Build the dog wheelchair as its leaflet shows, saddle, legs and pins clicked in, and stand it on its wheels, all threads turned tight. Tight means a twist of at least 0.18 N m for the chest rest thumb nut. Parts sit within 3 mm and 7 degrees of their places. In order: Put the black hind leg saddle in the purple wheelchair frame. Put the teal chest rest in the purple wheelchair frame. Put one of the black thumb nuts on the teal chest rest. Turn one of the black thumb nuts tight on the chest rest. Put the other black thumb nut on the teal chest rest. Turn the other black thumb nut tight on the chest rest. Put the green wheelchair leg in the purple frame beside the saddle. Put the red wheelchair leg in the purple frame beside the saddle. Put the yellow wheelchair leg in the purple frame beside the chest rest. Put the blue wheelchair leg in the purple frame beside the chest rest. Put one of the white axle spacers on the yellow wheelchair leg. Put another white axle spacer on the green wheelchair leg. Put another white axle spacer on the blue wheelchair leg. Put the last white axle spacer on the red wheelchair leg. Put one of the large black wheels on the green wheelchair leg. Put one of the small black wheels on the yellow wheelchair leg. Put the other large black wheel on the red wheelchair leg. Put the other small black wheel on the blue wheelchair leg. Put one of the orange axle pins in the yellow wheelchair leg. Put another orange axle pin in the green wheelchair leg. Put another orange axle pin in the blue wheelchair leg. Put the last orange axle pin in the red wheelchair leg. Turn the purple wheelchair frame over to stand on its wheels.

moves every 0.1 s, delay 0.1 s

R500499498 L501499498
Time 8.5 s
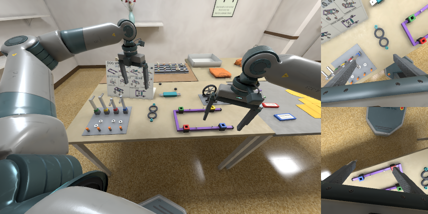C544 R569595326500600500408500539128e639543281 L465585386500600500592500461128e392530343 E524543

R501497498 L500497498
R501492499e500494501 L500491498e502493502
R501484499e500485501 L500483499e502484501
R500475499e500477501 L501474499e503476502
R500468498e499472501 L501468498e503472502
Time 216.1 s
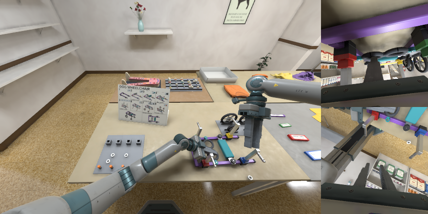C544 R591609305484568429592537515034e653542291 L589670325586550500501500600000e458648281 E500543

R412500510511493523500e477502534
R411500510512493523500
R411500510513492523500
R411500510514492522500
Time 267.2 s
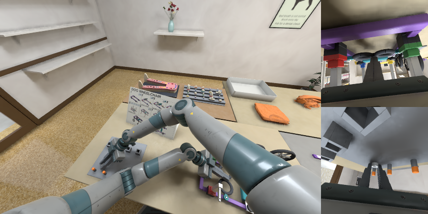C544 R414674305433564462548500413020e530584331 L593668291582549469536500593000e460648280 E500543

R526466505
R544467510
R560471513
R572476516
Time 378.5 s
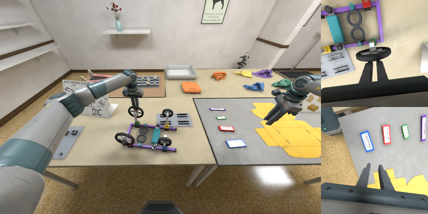C544 R663629357500600500535500594027e663545273 L454644397500600499401500511013e403575329 E500543

hold
L499500498
L499496498
L499495498
hold
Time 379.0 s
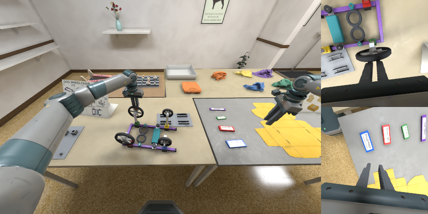C544 R663629357500600500535500594027e663545272 L454644396500600499401500511013e403575328 E500543

hold
L499497499
L499499499500500500512
hold
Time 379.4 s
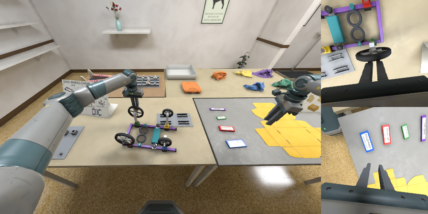C544 R663628356500600500535500594027e663545272 L454643396500600499401500511014e403575328 E500543

hold
hold
L499499499
L499491500
L499480501
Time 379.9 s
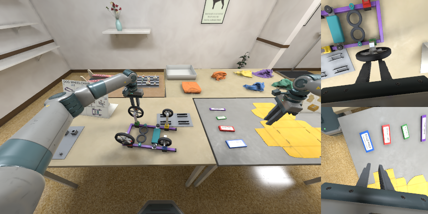C544 R663628356500600500535500594027e663545272 L454643396500600499401500511025e403575328 E500543

L499466502
L496458501
L486459496
L473466488500500500506
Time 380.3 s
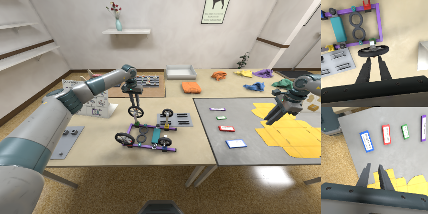C544 R663629356500600500535500594027e663545272 L454634397500600499401500511025e403570329 E500543

L456480478
L441491469
L431500463
L426503460
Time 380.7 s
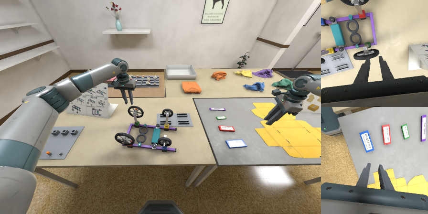C544 R663629356500600500535500594027e663545272 L442626391499600499401500511031e390566323 E500543

L425505459
L426504459
L426505459
L426505459
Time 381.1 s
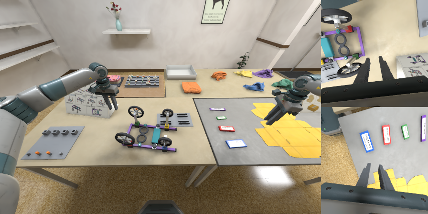C544 R664628357500600500535500594027e663545272 L418627378500600500401500511031e370567308 E500543

L425506459500499500500
L426507459
L427510460
L428514461
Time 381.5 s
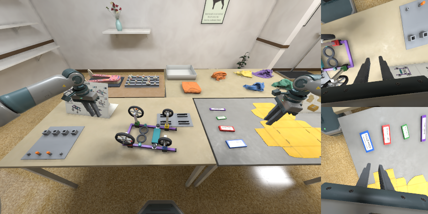C544 R664628357500600500535500594027e663545272 L393629364500600500401500510031e354566288 E500543

L428520461
L429525462
L430528462
L431529462
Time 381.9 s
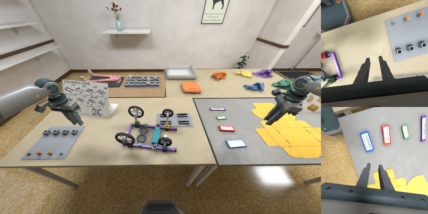C544 R664628357500600500535500594027e663545273 L366637349500600500401500510031e342565265 E500543

L431529462
L431530462
L431530462
L433531463
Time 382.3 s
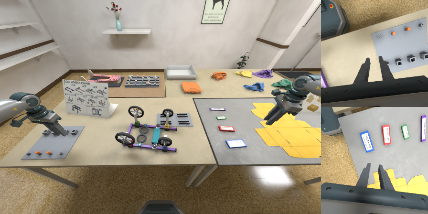C544 R664628357500600500535500594027e663545273 L346646338500600499401500510031e339564254 E500543

L440534467501500500500
L451539473
L467545482
L481547489
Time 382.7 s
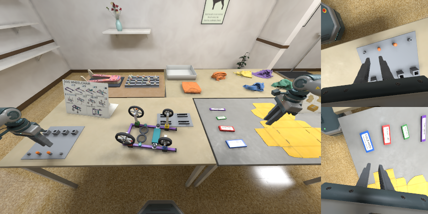C544 R664628357500600500535500594027e663545273 L326658326501600500401501510031e338563247 E500543

L493538495
L498525498
L500511499
hold
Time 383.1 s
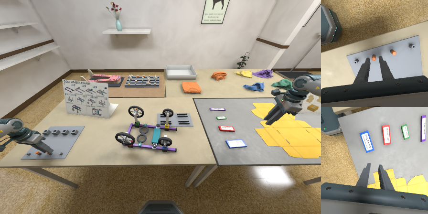C544 R664628357500600500535500594027e663545273 L321672323501600500401501510031e339567249 E500543

hold
hold
hold
hold
hold
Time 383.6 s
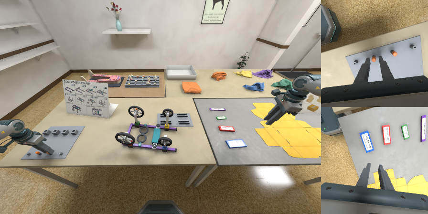C544 R664628357500600500535500594027e663545273 L321673323500600500401500510031e339568249 E500543

L502499500e500498505
hold
hold
hold
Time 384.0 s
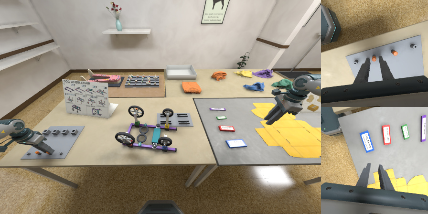C544 R664628357500600500535500594027e663545273 L322672324500600500401500510031e339566250 E500543

hold
hold
L500499499500500500470
hold
hold
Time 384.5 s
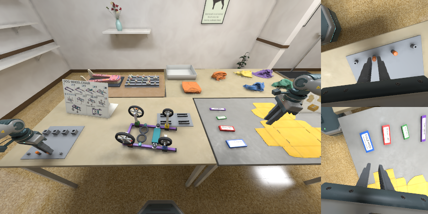C544 R664628357500600500535500594027e663545273 L321672324500600500401500510013e339566250 E500543

hold
L501495499
L501487499
L503475499500502500500
L509464499500504500500
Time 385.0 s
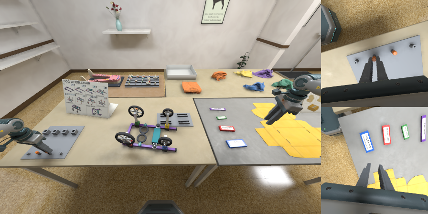C544 R664628357500600500535500594027e663545273 L322670324500600500401500511013e339565249 E500543

L522460498500510500500
L539464497500518500500
L556471496500527500500
L570478495500534500500
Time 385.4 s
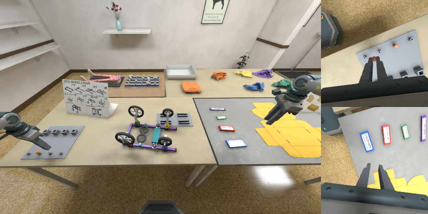C544 R664628357500600500535500594027e663545273 L333657324499600500404499529013e337560243 E500543

L578481495499538499500
L582483495499540499500
L583484495499540499500
L583484496500540499500
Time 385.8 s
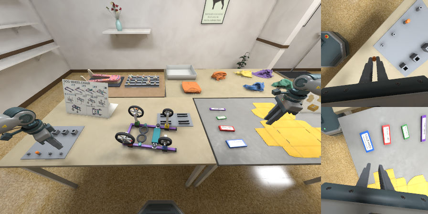C544 R664628357500600500535500594027e663545273 L356652323499600500422499563013e337560243 E500543

L583484495500540499500
L583483495499540499500e507510534
L583483495499540499500
L583484495499540499500
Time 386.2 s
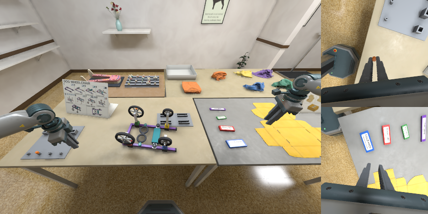C544 R664628357500600500535500594027e663545273 L387645322499600501465499594013e339563253 E500543

L583484495499540499500
L582484495499540500500
L582483495500540500500
L582483495500540499500e537513570
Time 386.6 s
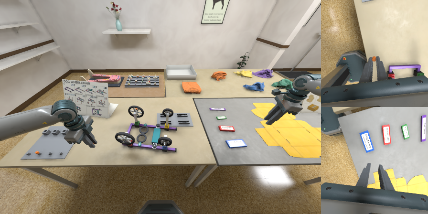C544 R664628357500600500535500594027e663545273 L412641321499600500506500600013e343568267 E500543

L582483495500540499500e544510573
L582483494499540499500e553509575
L582484494499540500500e562507576
L582483494500540500500
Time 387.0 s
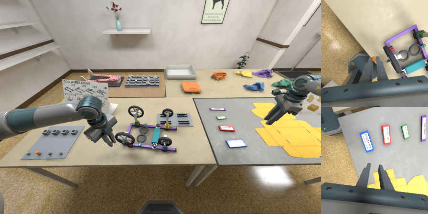C544 R664628357500600500535500594027e663545273 L440635321500600500551500586013e357572292 E500543

L582483495500540499500
L582483494500540499500
L581483495500539499500
L581484494500540499500
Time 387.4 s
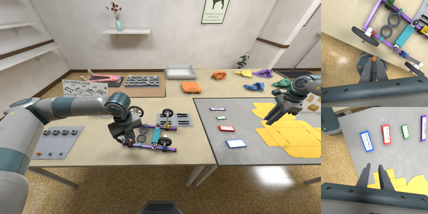C544 R663628357500600500535500594027e663545272 L471629320499600500587501549013e387573321 E500543

L579485495500539499500
L576487495500537499500
L567494496500533499500
L553505498500526499500e555498514
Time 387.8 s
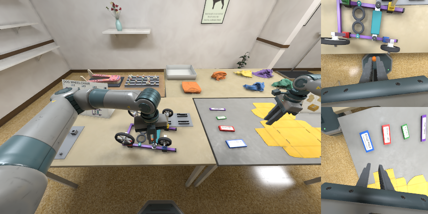C544 R663628357500600500535500594027e663545272 L494625319499600500599501511013e409571331 E500543

L536515500500518499500e536507506
L519520502e518512501
L507518502e506512499
L501512501501501499500e501508499
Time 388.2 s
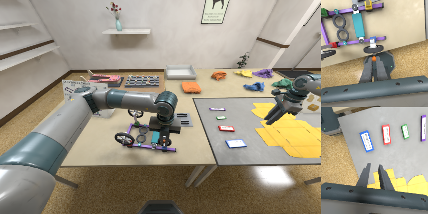C544 R663628357500600500535500594027e662545272 L507631320500600499600500491013e424573335 E500543

hold
hold
hold
hold
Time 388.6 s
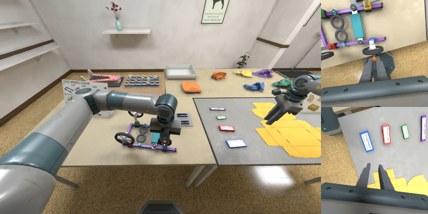C544 R663628357500600500535500594027e663545272 L507632320500600500600500490013e424574335 E500543

hold
hold
L498499499
L497499499
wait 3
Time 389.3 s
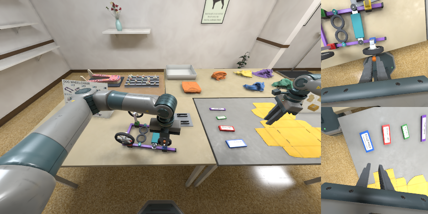C544 R663628357500600500535500594027e662545272 L507632320500600500600500490013e423574335 E500543

L499500501
L499501503
L499503503
L499504502
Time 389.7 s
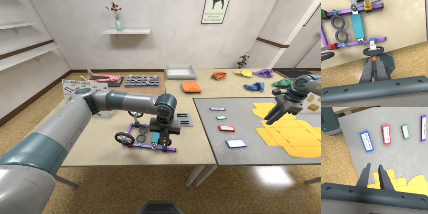C544 R663628357500600500535500594027e662545272 L507633321500600500600500490013e423574335 E500543

L499506500
L499508499
hold
hold
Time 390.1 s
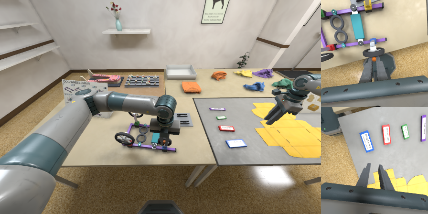C544 R663628357500600500535500594027e663545272 L507635321500600500600500490013e423575334 E500543

hold
L499501499
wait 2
L499505499
L499510499
L499514499
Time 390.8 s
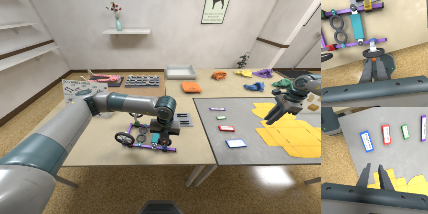C544 R663628357500600500535500594027e662545272 L507635321500600500600500490013e423576334 E500543

L499513499
L499511499
hold
hold
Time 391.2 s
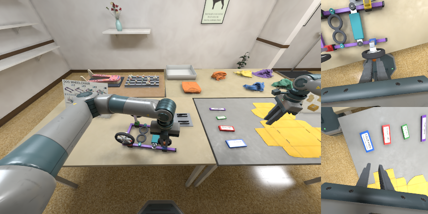C544 R663628357500600500535500594027e663545273 L507638322500600500600500490013e423578334 E500543

L499501499
L499497499
L499496499
hold
hold
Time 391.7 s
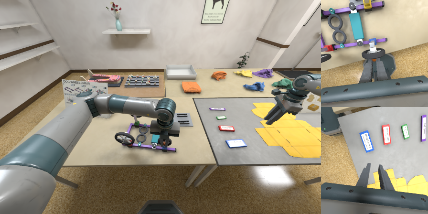C544 R663628357500600500535500594027e662545272 L507638321500600500600500490013e423577334 E500543

L499498498
L499500498501500500512
hold
hold
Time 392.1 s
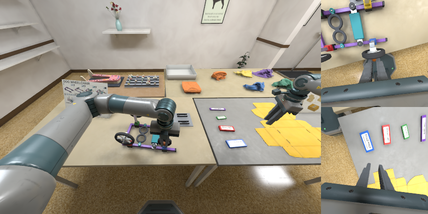C544 R663628357500600500535500594027e663545272 L507638321500600500600500490024e423577334 E500543

L499500500500500500500
L499498499
L499491498
L497481496
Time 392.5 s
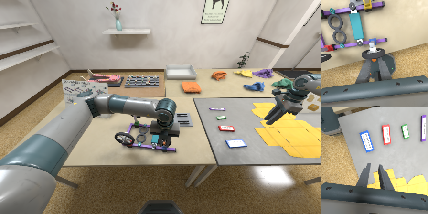C544 R663628357500600500535500594027e663545272 L507638321500600500600500490025e423577334 E500543

L493471495
L485467494500499500506
L468474495500497500500
L451484497500495500500
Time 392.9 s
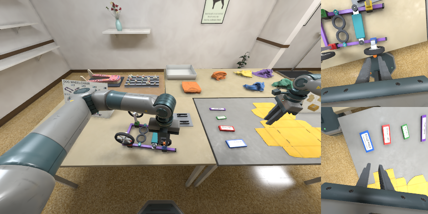C544 R663628357500600500535500594027e662545272 L505630320500600500600500490029e422572335 E500543

L434497498499493500500
L424504500500492500500
L419509500499492500500
L417510500500492501500
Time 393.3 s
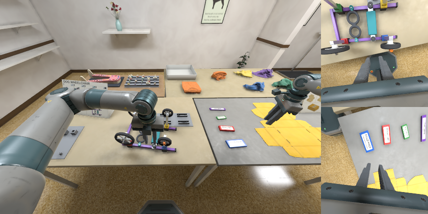C544 R663628357500600500535500594027e662545272 L486627319500600500600500497031e402571329 E500543

L417510500500492501500
L417510500500492501500
L418510500500492501500
L417511500500492501500e432491431
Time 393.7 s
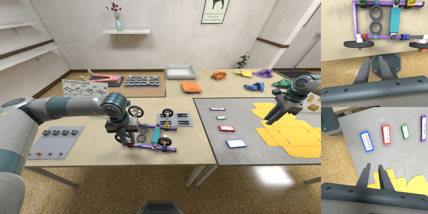C544 R663628357500600500535500594027e663545272 L455631319500600500600500508031e368571305 E500543

L417510500500492501500
L417511500500492500500
L418510500500492500500
L417510501500492500500
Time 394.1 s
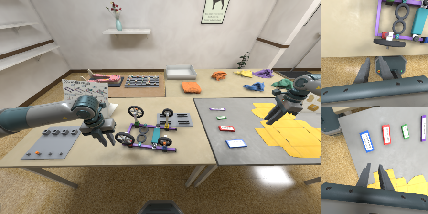C544 R664628357500600500535500594027e663545273 L431635319500600500599500516031e352568286 E500543

L417510500500492501500
L417511501500492501500
L418512500500492501500
L418513501501491501500
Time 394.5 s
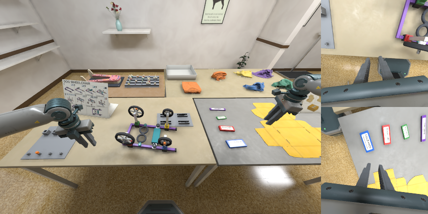C544 R664628357500600500535500594027e663545273 L403639319500600499597500525031e341564262 E500543

L418514500501491501500
L418514501501492501500
L418514501501492501500
L418514501501492501500
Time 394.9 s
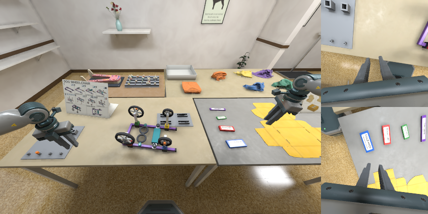C544 R664628357500600500535500594027e663545273 L376644319500600500594500535031e337559245 E500543

L418515501500492501500
L418515500500492501500
L419515501500492501500
L419515501501492501500
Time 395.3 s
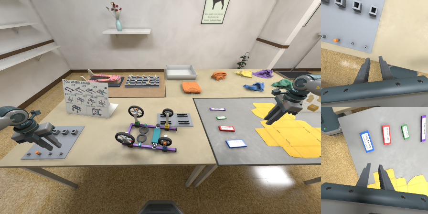C544 R664628357500600500535500594027e663545273 L348649319501600499590500543031e337557239 E500543

L420515501501492501500
L422516501501492501500
L431522501500493501500e503511523
L444529501500494501500
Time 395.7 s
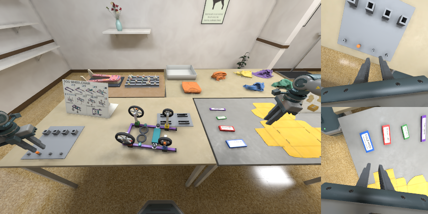C544 R664628357500600500535500594027e663545273 L320654319501600500586499552031e337559241 E500543

L463538501
L480542501
L493536500500499501500
L499525500
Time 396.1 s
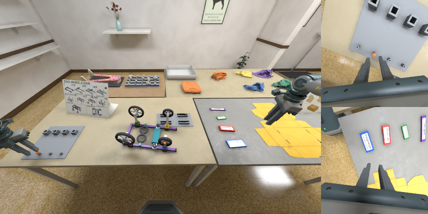C544 R664628357500600500535500594027e663545273 L305666319501600499583500556031e339564249 E500543

L501512500
L501505500501500501500
L501500499
L501499499
